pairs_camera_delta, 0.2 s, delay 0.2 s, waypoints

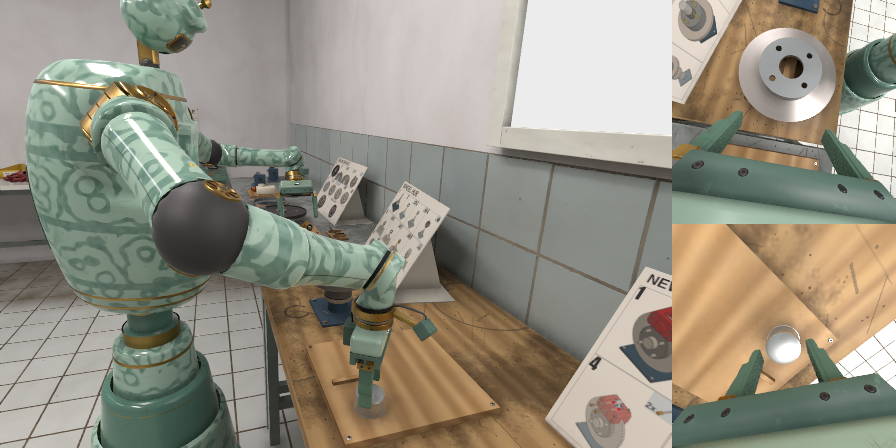R 56 269 648, -2 96 27, -29 25 -92, 60. L -129 -31 1358, 13 97 -20, -96 7 -28, 110. Base. Camera 479, 2 -96 -27

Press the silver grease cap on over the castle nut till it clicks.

R: position x=+1 y=+26 z=+7 rotation rx=+0.8 ry=-0.4 rz=-0.2 | L: position x=+0 y=+0 z=+0 rotation rx=+0.0 ry=-0.5 rz=+0.6 | base forward=+0 left=+0 turn_left=+0.0
